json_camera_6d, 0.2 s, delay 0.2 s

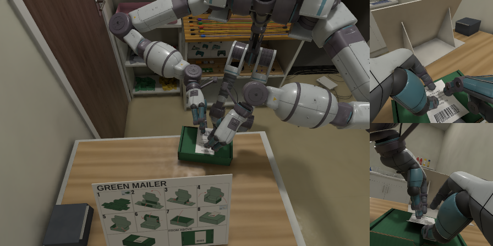R 76 19 861, 21 97 12, -22 16 -96, 26, tips 21 25 153, 22 88 154, 9 54 93. L 98 74 834, -41 45 80, 30 -76 58, 6, tips 20 -38 153, 26 -76 156, 9 -53 89. Base. Camera 818, 1 -61 -79
{"right": {"position": [0.076, 0.019, 0.861], "rotation": [0.952, -0.179, -0.251, -0.222, 0.165, -0.961], "gripper": 0.026, "thumb": [0.021, 0.025, 0.153], "index": [0.022, 0.088, 0.154], "middle": [0.009, 0.054, 0.093]}, "left": {"position": [0.098, 0.074, 0.834], "rotation": [-0.864, -0.472, -0.175, 0.298, -0.760, 0.577], "gripper": 0.006, "thumb": [0.020, -0.038, 0.153], "index": [0.026, -0.076, 0.156], "middle": [0.009, -0.053, 0.089]}, "base": [0.000, 0.000, 0.000]}

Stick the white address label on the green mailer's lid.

{"right": {"position": [0.076, 0.021, 0.863], "rotation": [0.952, -0.178, -0.250, -0.222, 0.165, -0.961], "gripper": 0.026, "thumb": [0.021, 0.025, 0.154], "index": [0.022, 0.088, 0.154], "middle": [0.009, 0.054, 0.093]}, "left": {"position": [0.097, 0.084, 0.848], "rotation": [-0.864, -0.472, -0.175, 0.299, -0.761, 0.576], "gripper": 0.010, "thumb": [0.020, -0.037, 0.153], "index": [0.024, -0.079, 0.155], "middle": [0.009, -0.054, 0.092]}, "base": [0.000, 0.000, 0.000]}
